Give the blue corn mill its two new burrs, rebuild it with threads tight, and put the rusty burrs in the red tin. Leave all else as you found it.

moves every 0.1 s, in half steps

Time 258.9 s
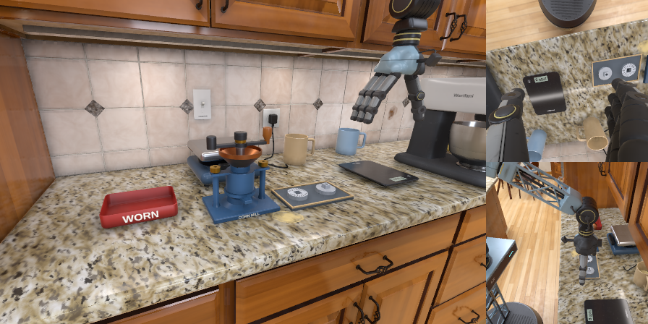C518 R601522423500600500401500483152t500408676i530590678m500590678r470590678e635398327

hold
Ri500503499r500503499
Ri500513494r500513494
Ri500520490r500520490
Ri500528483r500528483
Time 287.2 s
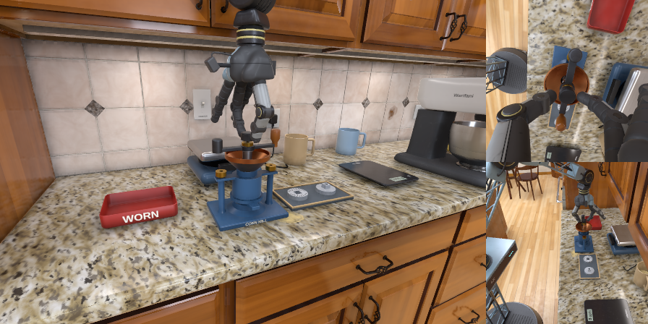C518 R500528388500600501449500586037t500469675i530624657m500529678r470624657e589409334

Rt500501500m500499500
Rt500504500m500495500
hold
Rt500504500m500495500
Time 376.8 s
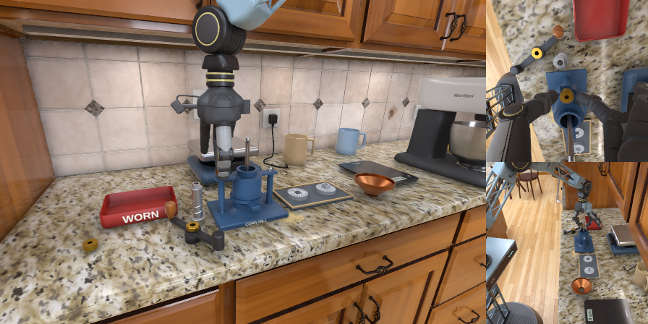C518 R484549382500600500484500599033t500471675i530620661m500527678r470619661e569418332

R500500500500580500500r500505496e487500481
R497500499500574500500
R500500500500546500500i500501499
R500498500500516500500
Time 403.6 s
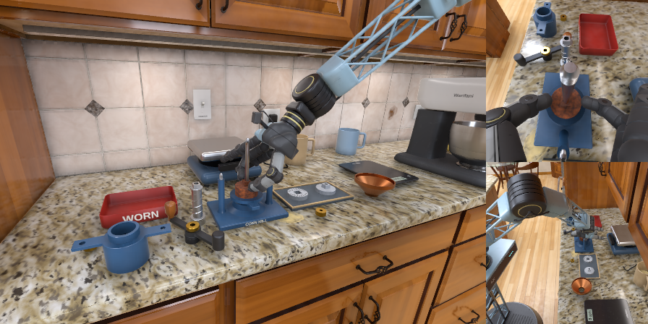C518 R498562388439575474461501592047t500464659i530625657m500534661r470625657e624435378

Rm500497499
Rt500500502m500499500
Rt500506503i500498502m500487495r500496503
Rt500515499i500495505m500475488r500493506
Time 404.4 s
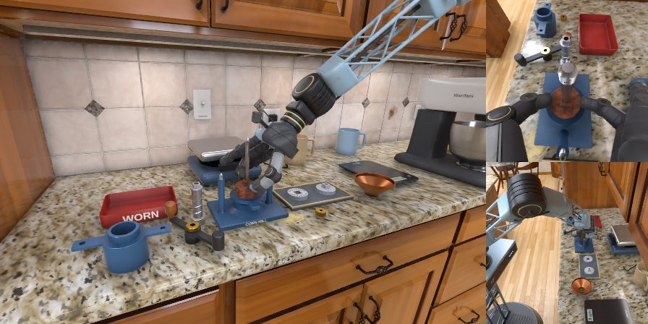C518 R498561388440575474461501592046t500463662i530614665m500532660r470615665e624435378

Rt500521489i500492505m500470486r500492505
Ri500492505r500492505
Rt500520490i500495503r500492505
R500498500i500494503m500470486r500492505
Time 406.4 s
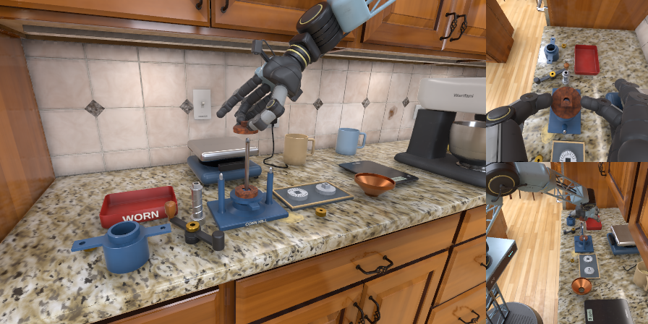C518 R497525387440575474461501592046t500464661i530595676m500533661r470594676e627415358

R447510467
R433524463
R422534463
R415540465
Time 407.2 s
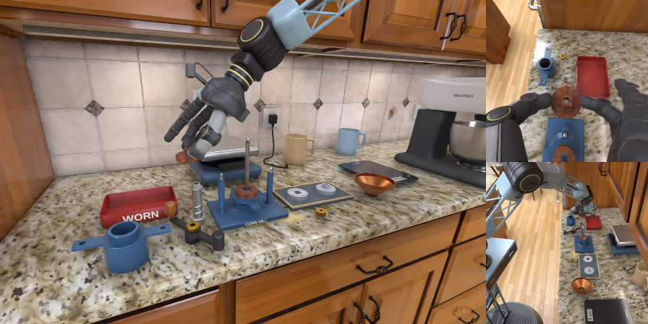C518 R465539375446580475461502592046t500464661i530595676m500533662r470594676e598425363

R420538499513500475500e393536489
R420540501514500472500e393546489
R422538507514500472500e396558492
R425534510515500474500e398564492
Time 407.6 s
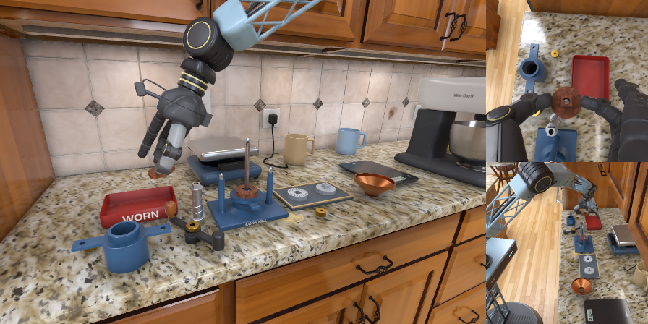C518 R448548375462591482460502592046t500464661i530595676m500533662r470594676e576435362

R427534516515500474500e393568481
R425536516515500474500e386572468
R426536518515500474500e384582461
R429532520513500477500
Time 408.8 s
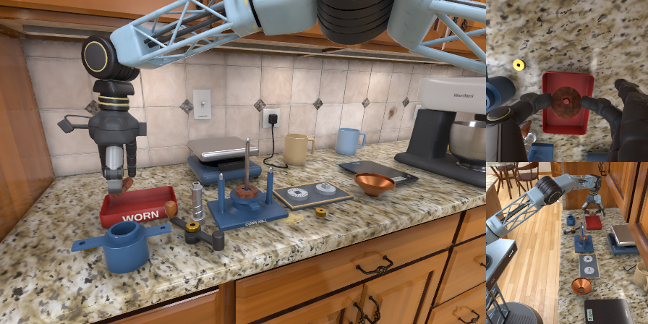C518 R422561382491600496460500592046t500464661i530595676m500533662r470594676e536469350

R500502500
R499514503500502500500
R497530505500504500500
R497540505
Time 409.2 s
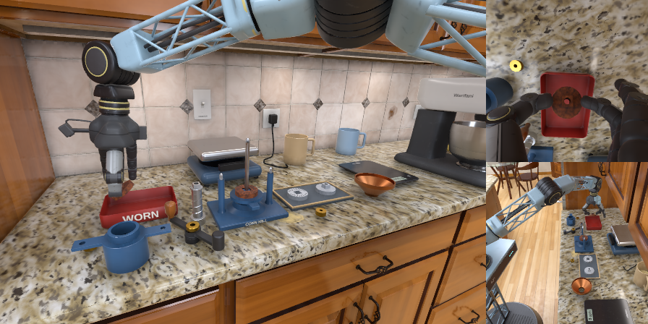C518 R421565383491600496461500592046t500464660i530595676m500534663r470594676e535471350

R499542503m500464481
R500534500
R500522500
R502514499
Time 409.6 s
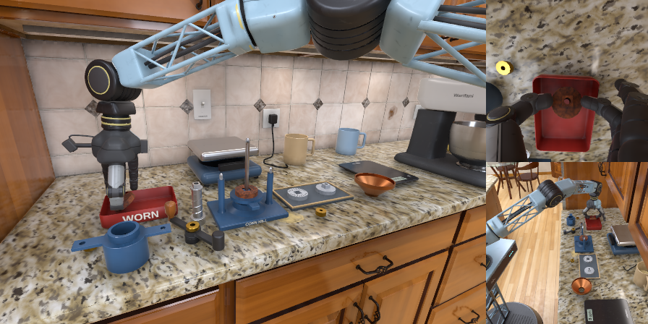C518 R421572383491600496462500592046t500464660i530595676m500534663r470594676e534475351

R502508499
R502504499
hold
hold
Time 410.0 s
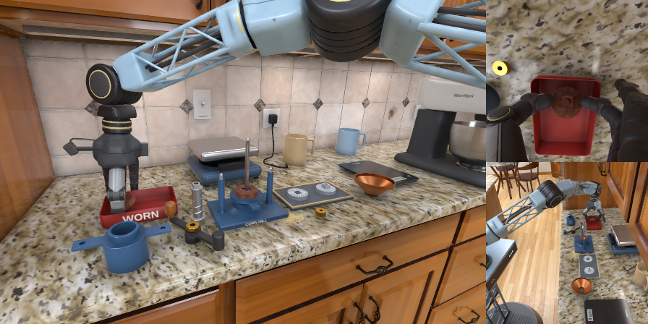C518 R421574383491600497462500592046t500464660i530595676m500534663r470594676e534475351

Rt500516492m500473488
Rt500505498m500492498
Rt500500501m500500501
Rt500499502m500501502
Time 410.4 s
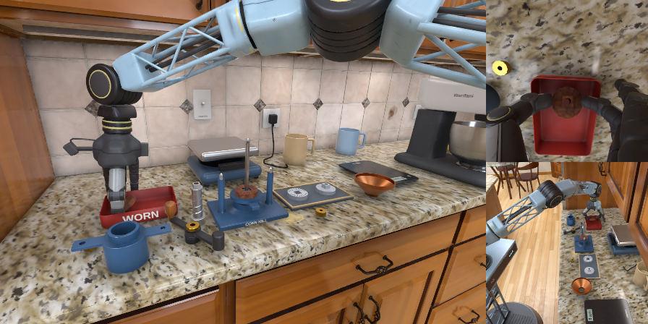C518 R421574383491600496462500592046t500464660i530595676m500534663r470594676e534475351

Rm500501502
Rt500498503m500502503
hold
Rt500499501
R500502500
hold
R500500500
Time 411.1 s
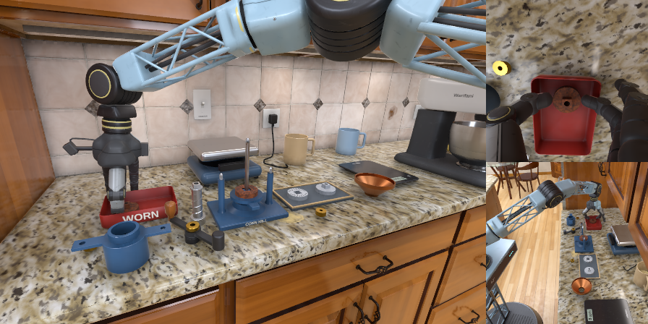C518 R421574383491600497462499592050t500463663i530595676m500535666r470594676e534475351

R500496500
R500490500
R502480499t500498501i500504498m500501500r500504498
R502470499i500516492m500502500r500515492
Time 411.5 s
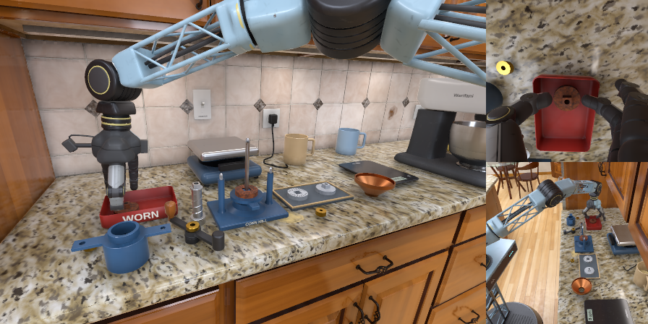C518 R421571383491600497462500592051t500462664i530596675m500536667r470596675e534474350

R502462499t500497501i500517491r500517491
R500462500i500516490m500502500r500520487
R500476500i500514490r500517488
R500492500t500499500i500513490
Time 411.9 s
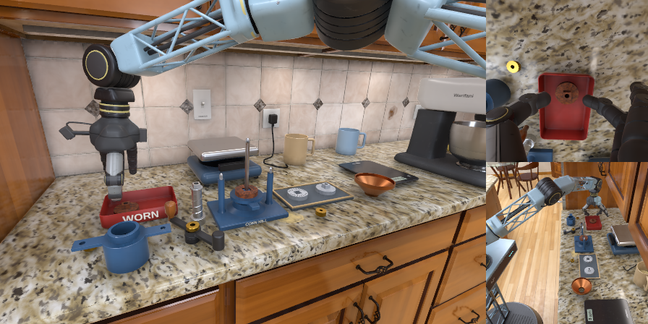C518 R421565383491600497462500592055t500459665i530618663m500538667r470619661e535471350

Rm500501500r500507495
Ri500504496r500503497
R504496499i500502498
R511488496i500502498
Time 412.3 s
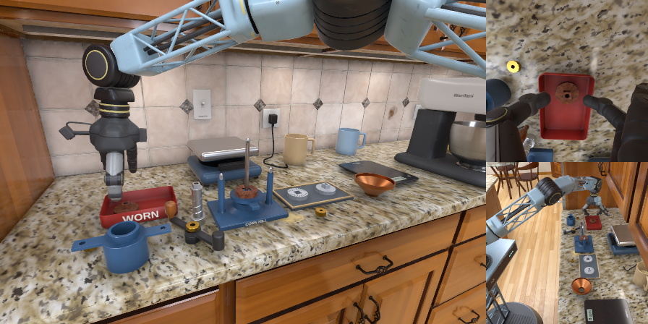C518 R421565383491600497462500592056t500459665i530622660m500539667r470620661e535471350

R525478494i500504496r500505496
R546472487r500505496e543436515
R565468480
R582468479i500503497
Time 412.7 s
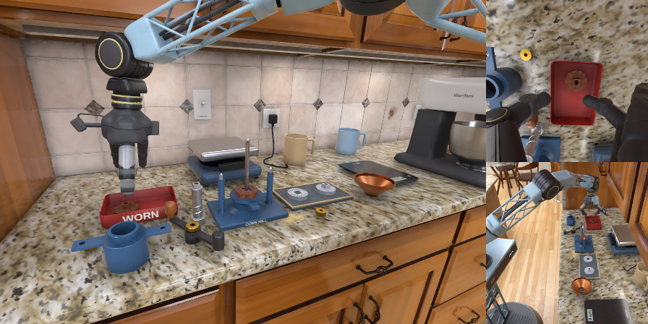C518 R432559380491600497462499592056t500459665i530622660m500539667r470624658e543459352

R593468475i500503497
R601470479496500501500
R602470483496500506500
R602472489492500513500i500503497e601416506
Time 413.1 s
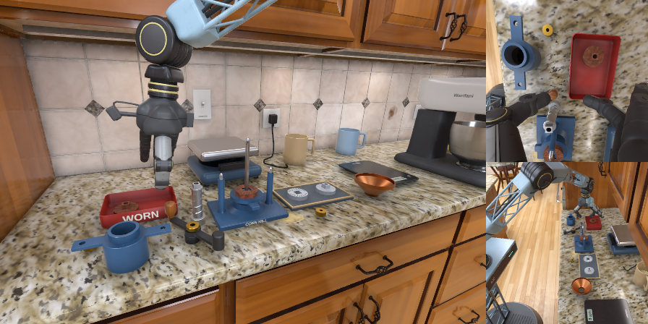C518 R452553375487599496462499592056t500459665i530621660m500539667r470624657e561438352

R602476496488500521500e604416497
R601478505484500528500e607422492
R599480512485500530500i500503497e608434496
R594484522485500530500e602454508
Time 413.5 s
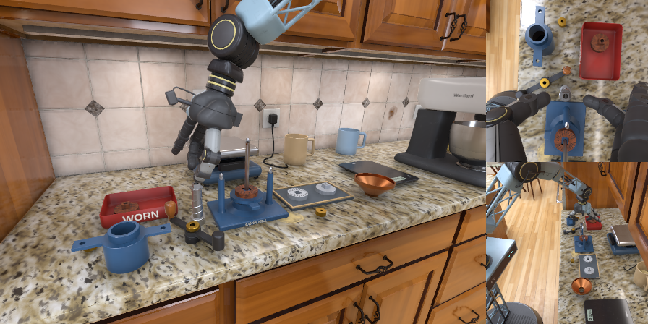C518 R473549376468594487462499592056t500459665i530620662m500539667r470625657e583421351

R585490527484500528500e595472519
R578494531486500528500i500503497e590486529
R575500534486500528500e588498536
R574506539487500525500i500503497e584510544
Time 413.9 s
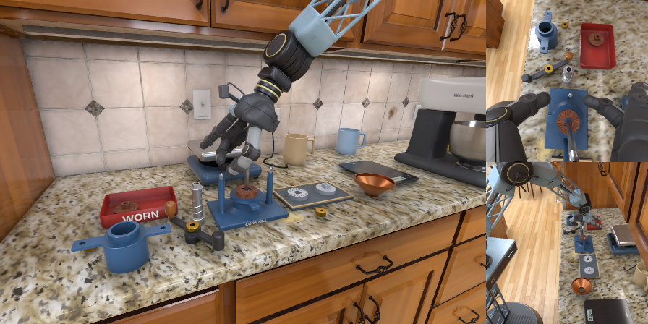C518 R489548382450584479462500592056t500459665i530618663m500539667r470625657e602417355

R566516539489500523500i500507494e582526557
R552524535490500520500e576536563
R533530525492500515500e555540558
R517530513494500508500e533536544
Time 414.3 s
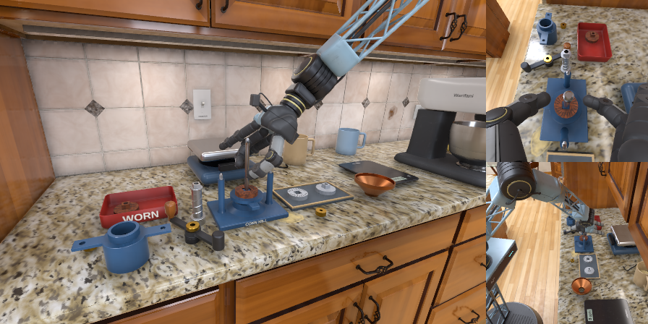C518 R498553387440576475462501592056t500459665i530624658m500539667r470625657e617423366

R506518504e515522525
Re505508509
hold
hold
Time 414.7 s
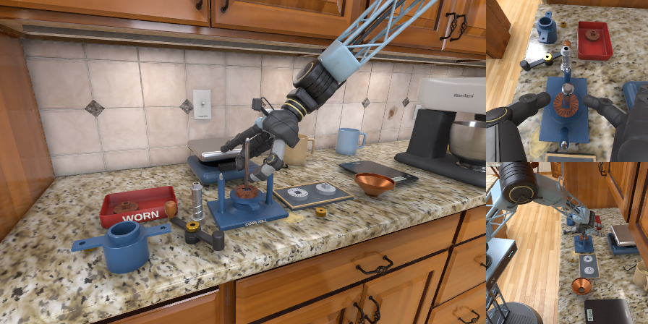C518 R499554388440575474462501592056t500459665i530625657m500539667r470625657e619425369

R500516500
R500534500
R500544500
R500540500
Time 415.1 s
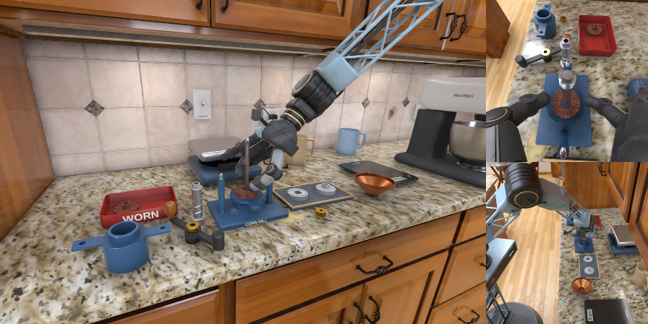C518 R498561388440575474462501592056t500459665i530625657m500539667r470625657e618429372

R502530499
R500520500
R500510500
hold
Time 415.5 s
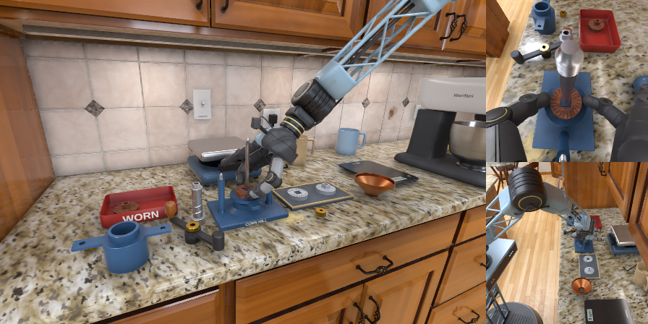C518 R498565388440575474462501592056t500459665i530625657m500539667r470625657e618432375

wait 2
Rt500502497m500498497
Rt500505493m500495493
Rm500495494
Rm500496497
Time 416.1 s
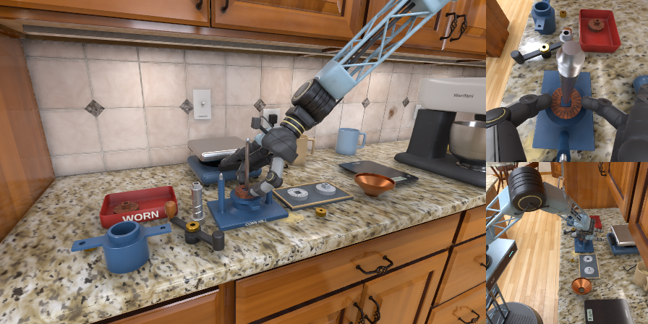C518 R498565388440575474462501592047t500464659i530625657m500534660r470625657e618432375

Rm500496499
Rt500500501m500497500
Rt500505503i500498502m500487495r500498501
Rt500515499i500495505m500476488r500495504
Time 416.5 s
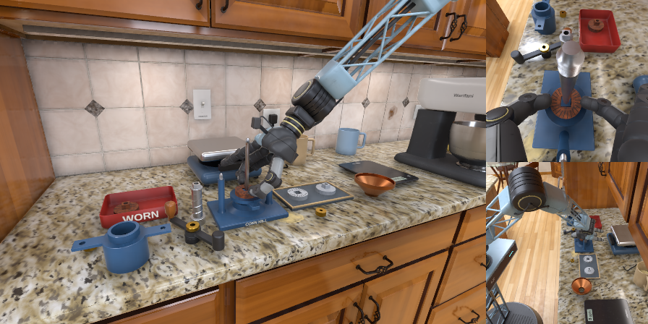C518 R498565388440575474462501592047t500462660i530624658m500533661r470623658e618432375

Rt500522495i500491508m500468482r500493506
Ri500491507m500470484r500492506
Rt500521489i500492506m500470485r500492506
R500502500501500502500i500492506r500492506
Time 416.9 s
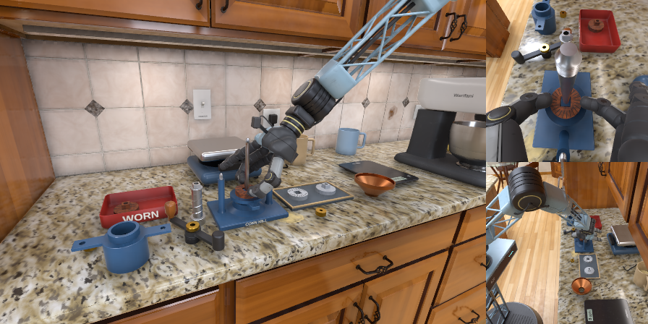C518 R499565388440575474462501592046t500463662i530614666m500532660r470614665e617432375

Rt500520489i500492505m500471486r500492505
Ri500492505r500492505
Rm500472487r500492505
R500498500i500494503r500492505
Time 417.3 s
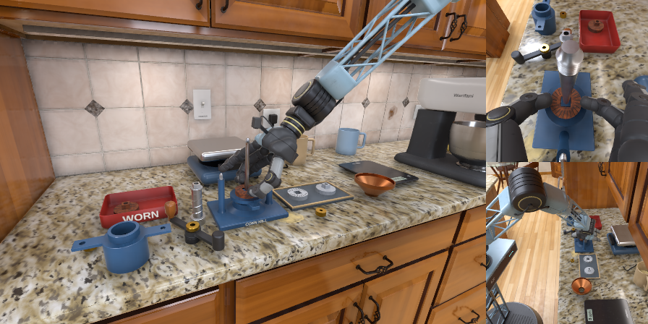C518 R498565388439575474462501592046t500463661i530605671m500533661r470605671e618432375

R500494500t500519490i500494503r500492505
R500488500
R500482500i500495503r500497501
R500476500
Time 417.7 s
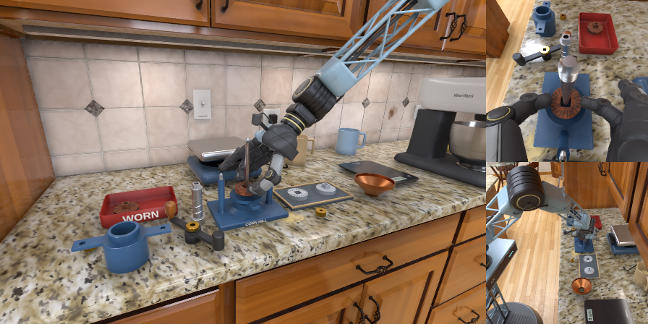C518 R498562388439575474462501592046t500463661i530599675m500533661r470598675e618431374

R502466499
R502452499i500499500m500472487r500497501
R502436499
R500418500
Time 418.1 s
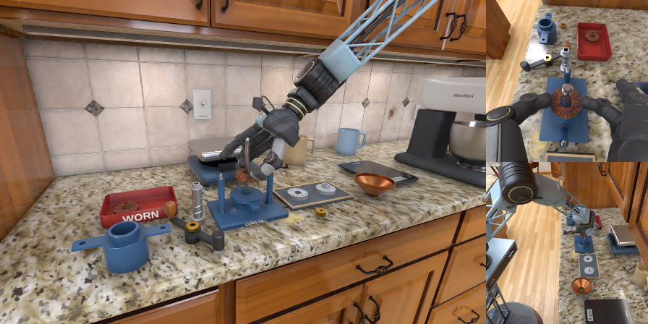C518 R499551388439575474462501592046t500463661i530597676m500533661r470595676e620425369

R500404500i500498501m500472488
R500400500
R499408498
R499424498t500521489i500499500m500469485
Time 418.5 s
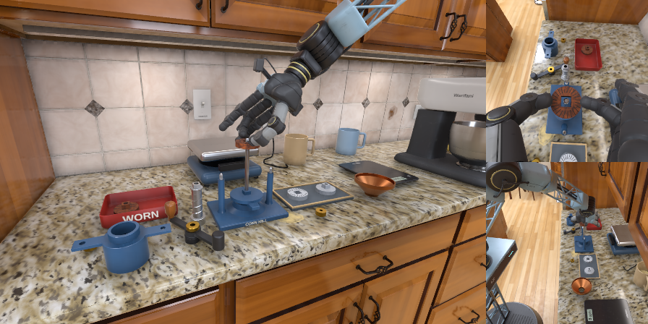C518 R499532388439575475462501592046t500463661i530595676m500533662r470595676e621414356

R499440496t500523487m500466482
R496462487499498498500
R489480474501498496500
R479496454502500493500
